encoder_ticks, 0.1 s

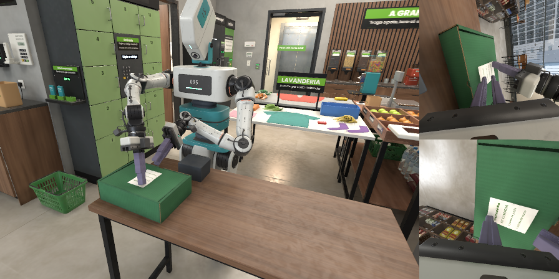R joints 94 -6 -114 45 111 -51 -49, 637 91 102, 27 31 -91, -95 -6 -31, 0. L joints 36 18 -67 119 -19 -96 -22, 520 59 129, 88 7 -47, 47 3 88, 13. Torso joints 407. Base. Camera 1146 661 558, -81 -46 -36, -50 87 2
3118,1983,746,2565,3314,1466,1490,0,2453,2253,1291,3402,1834,961,1796,13,407,0,0,2048

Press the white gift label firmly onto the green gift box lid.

3115,1982,746,2561,3314,1466,1488,0,2453,2253,1291,3401,1834,962,1796,13,407,0,0,2048
